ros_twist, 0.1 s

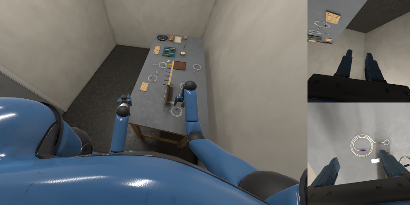R 555 -122 182, 0 0 -100, 0 100 0, 94. L 508 324 235, 80 34 -49, -35 93 9, 32. Base. Camera 96 10 894, 52 11 -85, 20 -98 0

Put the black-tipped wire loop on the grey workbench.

right_twist: {linear: {x: 0.000, y: 0.000, z: 0.000}, angular: {x: 0.00, y: 0.00, z: 0.00}}
right_gripper: {position: 0.094}
left_twist: {linear: {x: 0.000, y: 0.000, z: 0.000}, angular: {x: 0.00, y: 0.00, z: 0.00}}
left_gripper: {position: 0.032}
cmd_vel: {linear: {x: -0.011, y: 0.030}, angular: {z: -0.06}}
